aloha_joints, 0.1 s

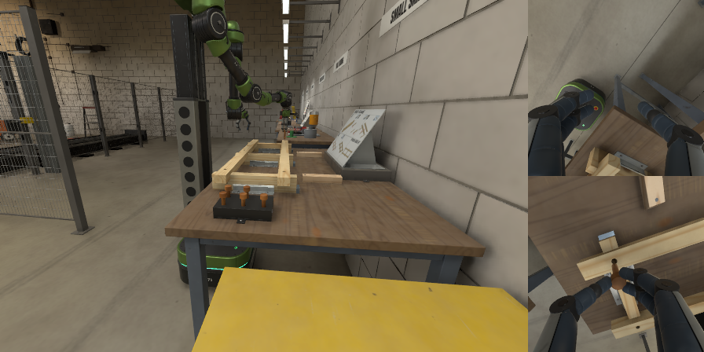R joints -56 39 58 14 -64 156, 434 337 167, -2 -8 -100, -22 -97 8, 10, tips 0 -13 144, 12 13 146, -12 15 146. L joints 102 -1 112 38 -95 117, 68 613 147, 0 0 -100, 87 50 0, 60, tips 0 39 146, 12 -38 146, -12 -38 147. Torso joints 719. Base. Camera 440 -1326 306, -9 95 -29, 99 10 1
[1.777, -0.023, 1.957, 0.660, -1.654, 2.040, 0.48, 0.000, 0.039, 0.146, 0.012, -0.038, 0.146, -0.012, -0.038, 0.147, -0.973, 0.677, 1.014, 0.245, -1.117, 2.726, 0.08, 0.000, -0.013, 0.144, 0.012, 0.013, 0.146, -0.012, 0.015, 0.146, 0.719, 0.000, 0.000, 0.000]

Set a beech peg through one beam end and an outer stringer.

[1.777, -0.023, 1.957, 0.660, -1.654, 2.040, 0.48, 0.000, 0.039, 0.146, 0.012, -0.039, 0.146, -0.012, -0.039, 0.147, -0.966, 0.704, 0.926, 0.257, -1.085, 2.708, 0.00, 0.000, 0.009, 0.133, 0.012, -0.004, 0.138, -0.012, -0.007, 0.136, 0.719, 0.000, 0.000, 0.000]
